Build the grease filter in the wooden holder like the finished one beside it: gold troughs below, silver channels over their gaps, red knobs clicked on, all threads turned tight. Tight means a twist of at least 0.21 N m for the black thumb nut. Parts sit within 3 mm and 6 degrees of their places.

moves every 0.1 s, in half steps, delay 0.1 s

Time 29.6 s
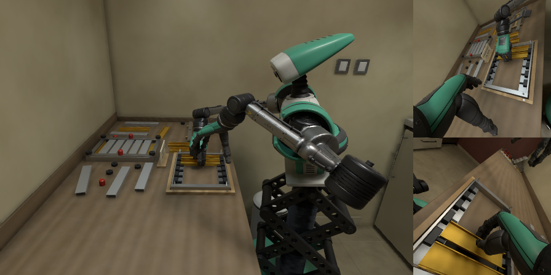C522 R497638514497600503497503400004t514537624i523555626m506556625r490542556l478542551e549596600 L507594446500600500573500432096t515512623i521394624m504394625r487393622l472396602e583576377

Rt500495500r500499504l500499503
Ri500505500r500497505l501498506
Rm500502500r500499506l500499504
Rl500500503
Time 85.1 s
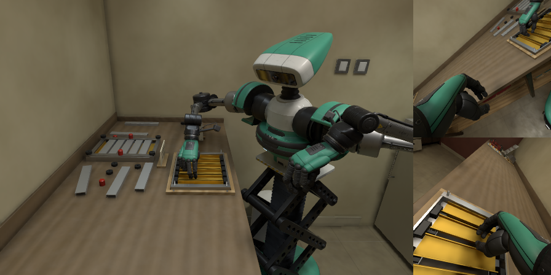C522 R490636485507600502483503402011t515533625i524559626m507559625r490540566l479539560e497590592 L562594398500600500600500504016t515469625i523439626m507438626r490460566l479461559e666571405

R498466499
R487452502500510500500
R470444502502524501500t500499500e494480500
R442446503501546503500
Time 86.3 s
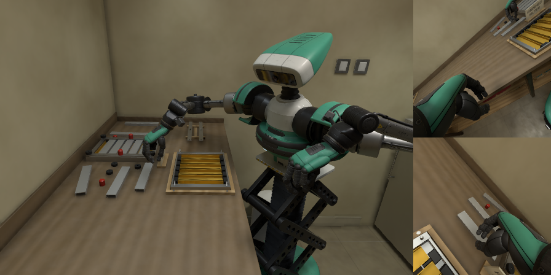C522 R446622487501600499402501479010t514534625i524559626m507559625r490540566l479539560e486590575 L562594398500600500600500504016t515469625i523439626m507438626r490460566l479461559e666571405

R463520502503530503500
R485512501501514503500
R496506501
R498504499
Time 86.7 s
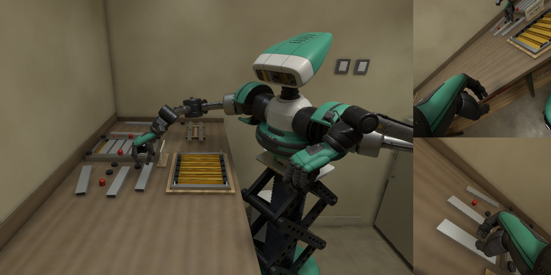C522 R439626488500600500400500499010t514534625i524559626m507559625r490540566l479539560e485592571 L562594398500600500600500504016t515469625i523439626m507438626r490460566l479461559e666571405

R500502500
hold
hold
hold
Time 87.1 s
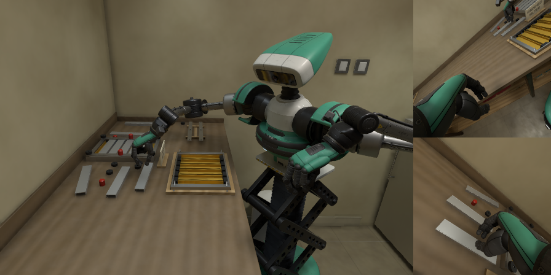C522 R439626488500600500400500498010t514534625i524559626m507559625r490540566l479539560e485592571 L562594398500600500600500504016t515469625i523438626m507438626r490460566l479461559e666571405

R500502500t501495500i500505500m500505500
R500504500t501489500i500511500m500511500
R500506500t500485500i500516500m500516500
R503510499t500486500i500514500m500515500
R503512499
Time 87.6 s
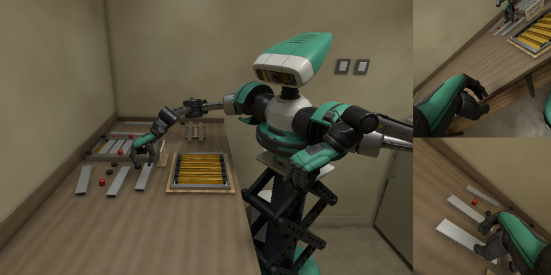C522 R439627488500600500400500498038t515521625i524574626m507574625r490540566l479539560e485592571 L562594398500600500600500504016t515469625i523438626m507438626r490460566l479461559e666571405

R503512499
R501512498
R501514498
R500514500
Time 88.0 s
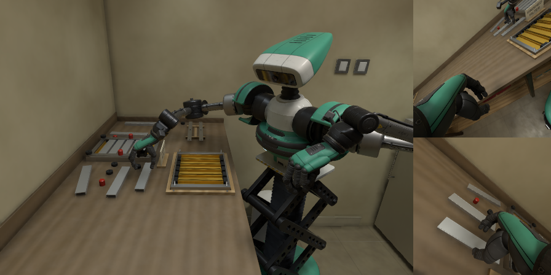C522 R439630487500600500400500498047t515516625i524578626m507578625r490540566l479539560e485593571 L562594398500600500600500504016t515469625i523439626m507438626r490460566l479461559e666571405

R502512501
R502512501
R503514499500498500500
R501518498
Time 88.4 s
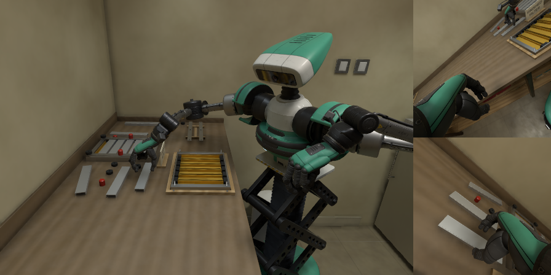C522 R439633487500600500400500498047t515516625i524578626m507578625r490540566l479539560e486594571 L562594398500600500600500504016t515469625i523439626m507438626r490460566l479461559e666571405

R501520498
R500522500
R502524501
R502520501
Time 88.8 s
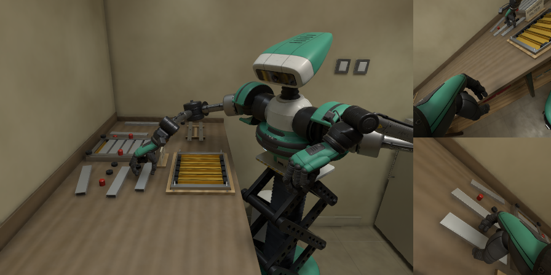C522 R439638487500600500400500497047t515516625i524578626m507578625r490540566l479539560e486596571 L562594398500600500600500504016t515469625i523439626m507438626r490460566l479461559e666571405

R500510500
R498504499
R500504500
R500504500
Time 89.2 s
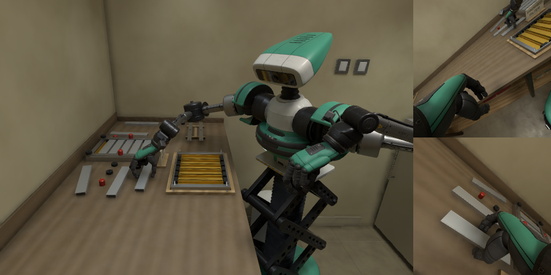C522 R439640487500600500400500497047t515516625i524578626m507578625r490540566l479539560e486597571 L562594398500600500600500504016t515469625i523439626m507438626r490460566l479461559e666571405

R500502500
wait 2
R500496500t500507500i500495500m500495500
R502494501
R500494500i500495500
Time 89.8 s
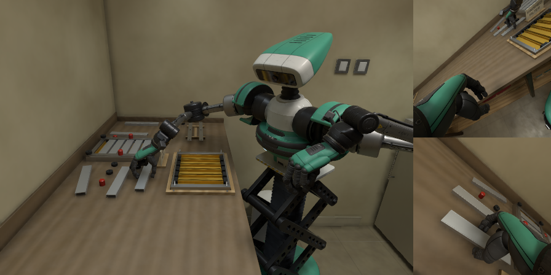C522 R439639487500600500400500497039t515521625i524574626m507575625r490540566l479539560e486596571 L562594398500600500600500504016t515469625i523439626m507438626r490460566l479461559e666571405

R500496500t500505500i500494500m500495500
Rt500504500i500494500m500495500
Rt500499500i500499500m500495500
Rt500503499i500498499m499500500
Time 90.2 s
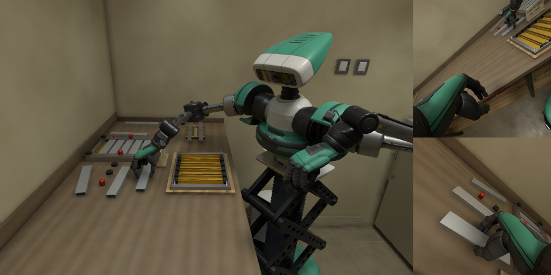C522 R439639487500600500400500497033t515522625i524570626m507571626r490540566l479539560e486596571 L562594398500600500600500504016t515469625i523439626m507438626r490460566l479461559e666571405

R500498500t501508498i499496499m499499499r500501499l500500499
R500494500t501514497i499494499m500497499r500500497l501500497
R500486500m500495498
R502472501i499493498r500500497l501501497
